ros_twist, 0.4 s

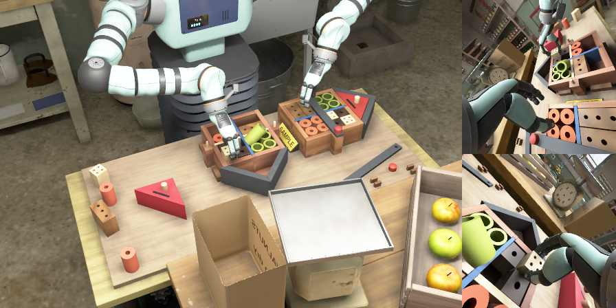R 486 -100 111, 0 1 -100, 100 0 0, 33, tips 13 17 104, 20 62 105, 6 62 105. L 456 161 179, 0 -1 -100, -63 78 0, 39, tips 13 -13 105, 20 -65 105, 5 -65 105. Base. Camera 1480 -458 1107, -68 25 -69, 38 93 -4

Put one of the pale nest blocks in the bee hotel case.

right_twist: {linear: {x: 0.002, y: 0.000, z: -0.019}, angular: {x: 0.00, y: 0.00, z: 0.00}}
right_gripper: {position: 0.038}
right_thumb: {thumb_x: 0.000, thumb_y: -0.016, thumb_z: 0.000}
right_index: {index_x: 0.000, index_y: 0.009, index_z: 0.000}
right_middle: {middle_x: 0.000, middle_y: 0.009, middle_z: 0.001}
left_twist: {linear: {x: 0.000, y: 0.000, z: 0.000}, angular: {x: 0.00, y: 0.00, z: 0.00}}
left_gripper: {position: 0.039}
left_thumb: {thumb_x: 0.000, thumb_y: 0.000, thumb_z: 0.000}
left_index: {index_x: 0.000, index_y: 0.000, index_z: 0.000}
left_middle: {middle_x: 0.000, middle_y: 0.000, middle_z: 0.000}
cmd_vel: {linear: {x: 0.000, y: 0.000}, angular: {z: 0.000}}
